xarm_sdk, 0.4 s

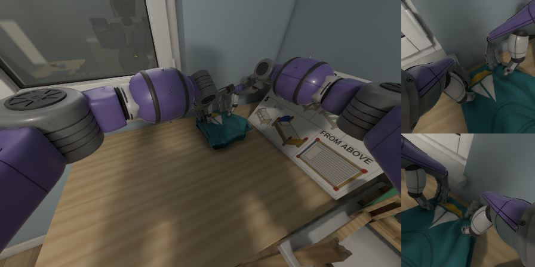R 683 -230 850, -12 21 -97, 88 48 0, 23, tips 15 28 125, 21 66 126, 4 66 125, -12 67 121. L 648 -136 850, 4 -24 -97, -99 -15 0, 23, tips 15 -28 124, 21 -65 125, 4 -66 126, -12 -66 121. Base. Head -12 42. Camera 201 -17 1187, 72 -15 -67, -20 -98 0
right.set_servo_cartesian([683.0, -230.5, 850.4, -179.9, -14.2, 118.7])
right.set_gripper_position(204)
right.move_thumb(14.9, 27.9, 124.6)
right.move_index(20.9, 65.8, 125.6)
right.move_middle(3.7, 66.0, 125.0)
right.move_ring(-12.5, 66.5, 121.4)
left.set_servo_cartesian([648.4, -136.1, 850.4, 179.9, -14.0, -81.2])
left.set_gripper_position(202)
left.move_thumb(15.1, -27.8, 124.0)
left.move_index(21.2, -65.4, 125.1)
left.move_middle(4.2, -65.9, 125.5)
left.move_ring(-12.2, -66.0, 121.4)
base.move(0.0, 0.0, 0.0)
head.move(-11.5, 42.4)

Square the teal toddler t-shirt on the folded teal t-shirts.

right.set_servo_cartesian([683.7, -231.5, 845.1, -179.9, -14.2, 118.7])
right.set_gripper_position(205)
right.move_thumb(15.2, 27.1, 124.9)
right.move_index(21.3, 66.6, 125.2)
right.move_middle(3.7, 66.1, 125.1)
right.move_ring(-12.6, 65.9, 121.4)
left.set_servo_cartesian([648.4, -134.7, 845.0, 179.9, -14.0, -81.2])
left.set_gripper_position(203)
left.move_thumb(15.3, -27.4, 124.2)
left.move_index(20.9, -66.0, 125.5)
left.move_middle(4.2, -65.8, 125.6)
left.move_ring(-12.0, -66.4, 121.5)
base.move(0.1, 0.0, 0.0)
